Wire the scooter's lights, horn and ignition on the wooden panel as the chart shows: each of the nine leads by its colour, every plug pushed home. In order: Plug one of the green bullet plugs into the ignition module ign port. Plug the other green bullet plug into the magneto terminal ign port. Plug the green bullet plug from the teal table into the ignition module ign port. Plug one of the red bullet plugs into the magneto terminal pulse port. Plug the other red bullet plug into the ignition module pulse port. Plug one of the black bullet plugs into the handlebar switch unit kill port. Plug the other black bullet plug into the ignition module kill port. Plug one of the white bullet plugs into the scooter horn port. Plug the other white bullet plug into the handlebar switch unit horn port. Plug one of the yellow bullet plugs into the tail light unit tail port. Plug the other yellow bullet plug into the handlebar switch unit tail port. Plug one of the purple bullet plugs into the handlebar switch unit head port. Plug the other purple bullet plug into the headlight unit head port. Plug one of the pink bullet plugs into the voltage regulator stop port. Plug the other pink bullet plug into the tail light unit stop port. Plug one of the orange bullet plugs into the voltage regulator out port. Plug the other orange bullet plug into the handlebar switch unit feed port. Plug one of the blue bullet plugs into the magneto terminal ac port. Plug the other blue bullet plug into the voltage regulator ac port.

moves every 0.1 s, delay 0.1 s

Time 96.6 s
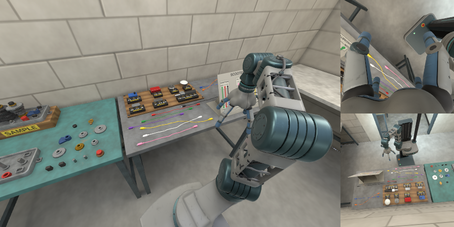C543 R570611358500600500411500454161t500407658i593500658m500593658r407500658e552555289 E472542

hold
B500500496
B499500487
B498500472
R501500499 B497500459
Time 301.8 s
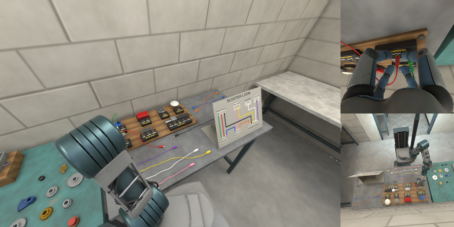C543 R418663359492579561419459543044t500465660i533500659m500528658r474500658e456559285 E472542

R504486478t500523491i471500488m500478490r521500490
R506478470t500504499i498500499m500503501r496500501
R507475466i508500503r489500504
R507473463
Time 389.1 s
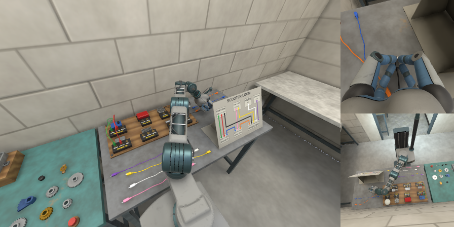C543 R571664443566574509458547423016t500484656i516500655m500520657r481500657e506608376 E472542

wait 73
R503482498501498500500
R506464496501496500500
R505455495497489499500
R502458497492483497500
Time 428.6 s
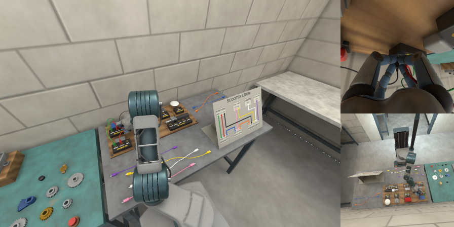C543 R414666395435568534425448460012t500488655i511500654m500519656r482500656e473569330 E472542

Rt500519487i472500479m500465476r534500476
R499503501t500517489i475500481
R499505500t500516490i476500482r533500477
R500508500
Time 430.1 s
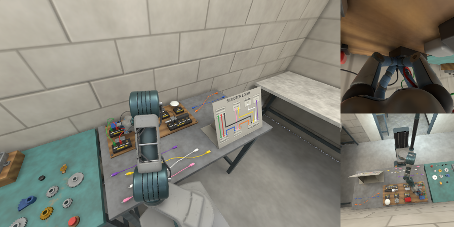C543 R414667395433566535426447459008t500491653i508500652m500517656r484500655e474570332 E472542

hold
hold
R500501501500500500500
hold
hold
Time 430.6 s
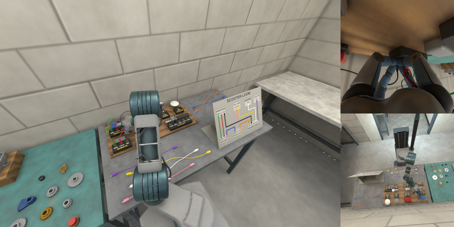C543 R414667395433566535426447459008t500491653i508500652m500517656r484500655e474571332 E472542

hold
R500500500
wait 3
R500501500t500515490i477500483m500467477r532500478
R500506501499500499500t500508495i485500490m500475485r524500486
R500510501498500498500t500495501i503500500m500493496r506500496
R500511500t500485504i516500505m500506501r493500501
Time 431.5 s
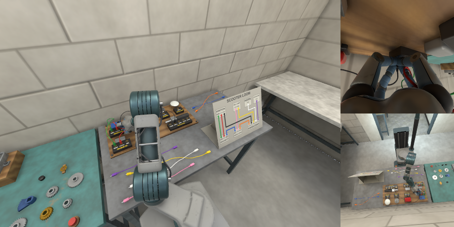C543 R414668395433566535426447459009t500490653i509500652m500518656r483500656e473571333 E472542

R500511500498501498500t500484505i517500505m500508502r491500502
Rt500482507m500508502r490500503
Rt500479507i518500507m500506501
Rt500477508i520500508m500502500r498500501
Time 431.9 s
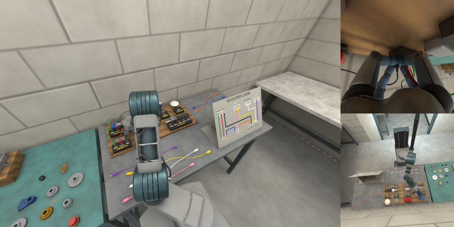C543 R414668395434567535425447459019t500488652i512500651m500526658r474500658e473570333 E472542

Rt500475509i522500509r501500500
Rt500473509i524500509m500499500
R502511501t500471509i526500509
R502511500t500470509i528500509m500499500
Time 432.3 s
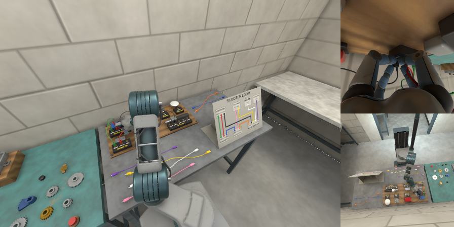C543 R413667396434567535425448459025t500482653i517500654m500526658r474500658e472570332 E472542

R501510500t500470509i528500508
R501509500t500471509i528500508
R502507500t500471508i527500507
R502504500i525500506
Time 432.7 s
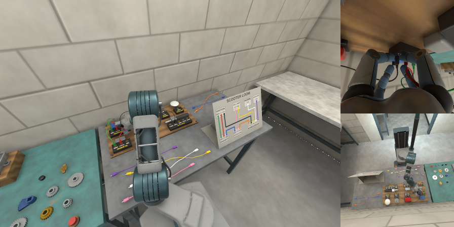C543 R413665395434567535425447459032t500475658i525500657m500526657r474500658e473569331 E472542

R504500500i523500505
R509493498499500499500t500506499
R517486493t500520496
R527482492t500521495i513500503
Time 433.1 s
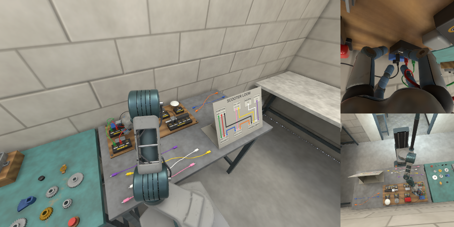C543 R418661393435568534425448460044t500462661i543500662m500526657r474500658e475566327 E472542

R534480494i495500499
R541480496i483500497
R540481497i481500496
R526488498i486500496
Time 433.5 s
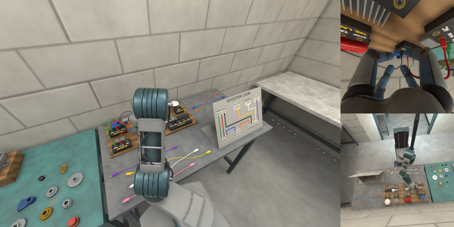C543 R433653391435568535424448460033t500474658i533500660m500526657r474500658e483561321 E472542

R510496499
R501500500
hold
R500497500t500495500i505500500m500506500r494500500
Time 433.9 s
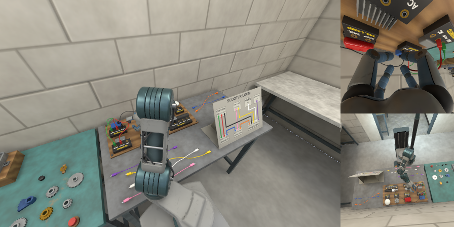C543 R436652391435568534425448460033t500474658i526500657m500526657r474500658e484560320 E472542

R500484499497503501500
R501470496493506503500
R502462491488511505500
R503461487484515506500
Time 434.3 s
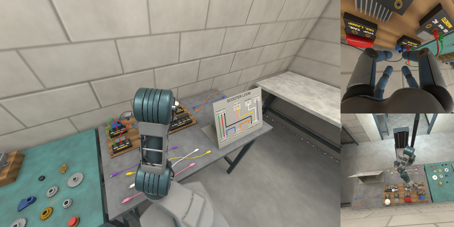C543 R436641389435569533424441472043t500469658i531500658m500531658r469500658e483557312 E472542

R503464482482516506500
R504467477481516507500
R505471473481516507500
R506475470480516506500
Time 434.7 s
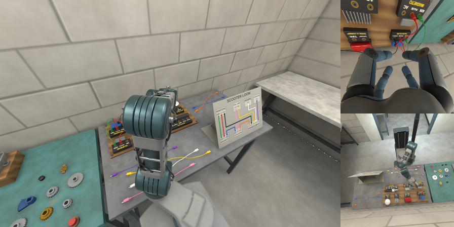C543 R438627380436571531427432507044t500469658i531500658m500532658r468500658e481555299 E472542

R506480467480516506500
R507483465479515506500
R508487463479514505500
R508491462479514505500
